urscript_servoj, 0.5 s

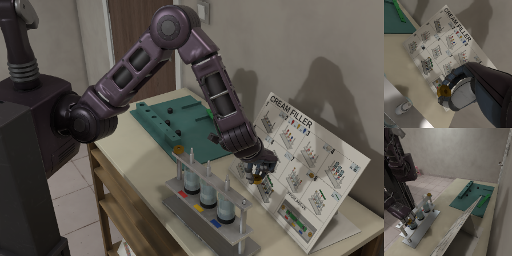R joints -17 147 -86 115 -98 -48 -132, 196 -548 216, 1 0 -100, 93 -36 1, 21, tips 12 22 104, 20 56 105, 4 57 105, -8 35 48, -19 35 43. Torso joints 706. Base. Camera -620 -732 862, 78 34 -52, 40 -92 -1
servoj([-0.3050, 2.5659, -1.4929, 2.0047, -1.7070, -0.8399, -2.2964])
rq_move(187)
set_thumb([0.012, 0.022, 0.104])
set_index([0.020, 0.056, 0.105])
set_middle([0.004, 0.057, 0.105])
set_ring([-0.008, 0.035, 0.048])
set_little([-0.019, 0.035, 0.043])
set_torso([0.706])
set_base([0.000, 0.000, 0.0000])

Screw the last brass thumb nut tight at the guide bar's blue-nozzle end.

servoj([-0.3082, 2.5730, -1.4909, 2.0103, -1.7096, -0.8385, -2.2932])
rq_move(234)
set_thumb([0.015, 0.046, 0.095])
set_index([0.019, 0.044, 0.101])
set_middle([0.005, 0.044, 0.100])
set_little([-0.018, 0.036, 0.043])
set_base([-0.022, -0.025, -0.0652])
